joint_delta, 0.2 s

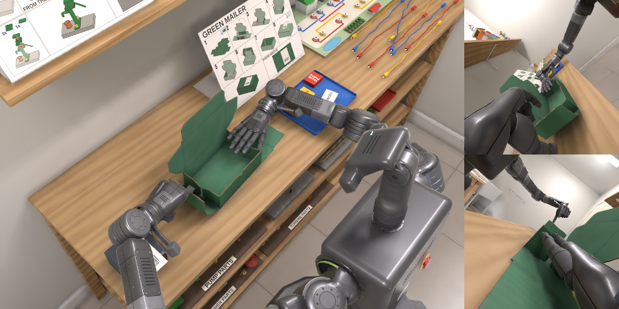R joints 65 33 -50 59 129 -86 -90, 541 -126 808, -9 58 -81, -20 78 59, 32, tips 56 104 74, 26 147 92, 4 154 102, -17 145 97, -41 126 80. L joints 114 71 -97 101 144 -58 -70, 480 226 978, 20 -36 -91, -6 92 -38, 49, tips 15 -3 124, 15 -91 126, 6 -44 74, -10 -41 66, -21 -39 60. Torso joints 185. Base. Camera -11 593 2018, 39 -45 -81, -74 -67 2

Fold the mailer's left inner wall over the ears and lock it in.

R499500493501490501502497i504495506m500500500r500501500l500496505 L427502478447593467393499t500500500i500500500m500500500r500500499l500500500 T499 B500500500
